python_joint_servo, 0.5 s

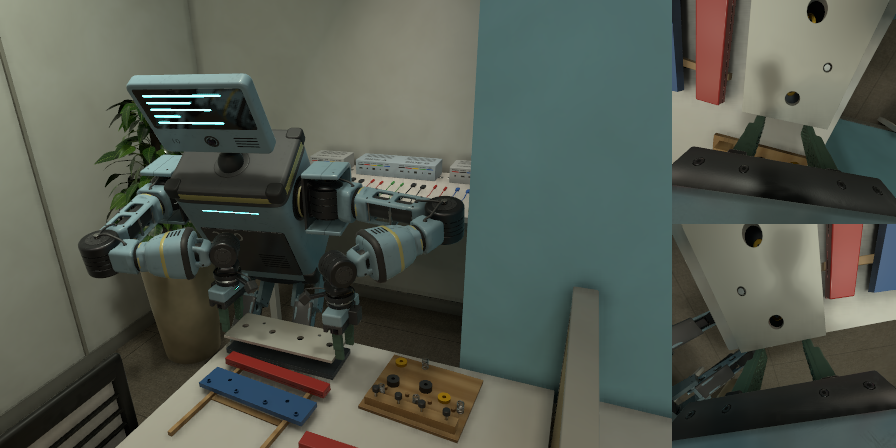R joints 113 3 -92 112 -98 93 27, 333 52 812, -1 -4 -100, 99 -14 0, 50. L joints 121 80 -99 130 -98 84 -47, 378 368 811, 0 4 -100, -99 14 0, 50. Torso joints 338. Base. Camera 1349 655 1547, -88 -27 -38, -27 96 -5
right.servo_j([1.976, 0.056, -1.603, 1.955, -1.706, 1.623, 0.469])
right.gripper.move(0.050)
left.servo_j([2.110, 1.401, -1.735, 2.273, -1.716, 1.466, -0.825])
left.gripper.move(0.050)
torso.move(0.338)
base.move(0.000, 0.000, 0.000)

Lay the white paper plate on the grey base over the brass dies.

right.servo_j([1.980, 0.049, -1.586, 1.955, -1.713, 1.606, 0.465])
left.servo_j([2.180, 1.397, -1.789, 2.280, -1.675, 1.450, -0.814])
